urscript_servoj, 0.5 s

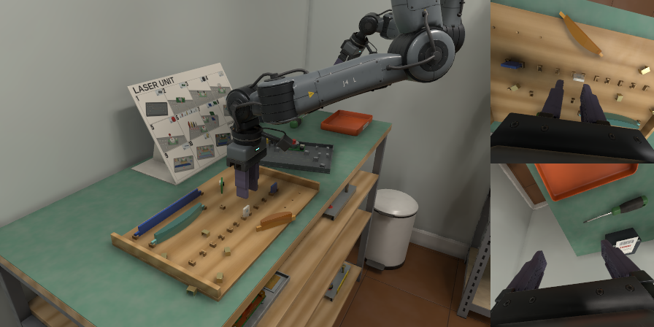R joints -9 -6 41 109 -55 -66 15, 397 -401 203, 48 -1 -88, 1 100 0, 94. L joints -21 -8 44 100 -42 -77 5, 209 418 79, 1 -1 -100, -13 99 -1, 31. Torso joints 728. Base. Camera -256 975 499, 58 -69 -44, -76 -64 0
servoj([-0.1621, -0.1116, 0.7187, 1.9095, -0.9560, -1.1494, 0.2700]) # right
rq_move(0) # right
servoj([-0.3606, -0.1436, 0.7614, 1.7527, -0.7271, -1.3357, 0.0819]) # left
rq_move(171) # left
set_torso([0.728])
set_base([0.000, 0.000, 0.0000])

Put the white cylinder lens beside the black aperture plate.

servoj([-0.3683, -0.1089, 0.7570, 1.7093, -0.7140, -1.3027, 0.0699]) # left
